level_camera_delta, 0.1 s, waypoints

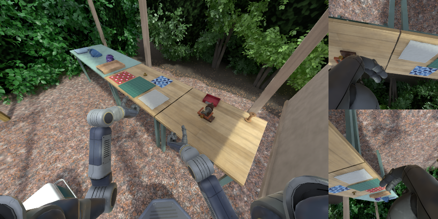R 74 497 329, 3 0 100, -57 82 2, 64, tips 15 7 124, 24 86 125, 7 86 125, -10 40 66, -21 39 60. L -187 416 467, 3 0 100, -45 -89 1, 60, tips 15 -9 124, 24 -84 125, 6 -84 125, -10 -40 66, -21 -39 60. Base. Camera 818, 0 71 70, 100 0 0

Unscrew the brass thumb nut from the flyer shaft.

R501500500499501501501t500499500i500500500m499501500r501500500l501500500 L501500500500500500501t500500500i500500500m500500500r500501501l500500500 B550531438
